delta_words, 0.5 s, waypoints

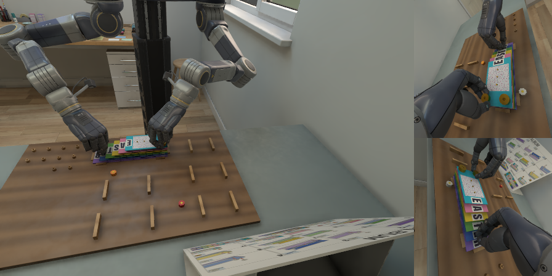R -303 474 510, 1 100 0, 89 -1 -46, 0, tips 15 40 124, 23 48 124, 6 49 125, -10 41 60, -21 40 55. L -108 442 529, 0 100 0, 72 0 69, 11, tips 14 -32 124, 24 -60 125, 5 -58 125, -10 -41 63, -21 -40 57. Base. Camera 1311, 5 62 79, 100 -8 0

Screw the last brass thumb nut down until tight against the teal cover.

R left 2 down 5 tipaway 0t500503498i501500500m500499499r500500500l500500500 L down 1 near 1 cw 23 close 11t502474489i497513495m500512494r500500495l500500496 B500500500
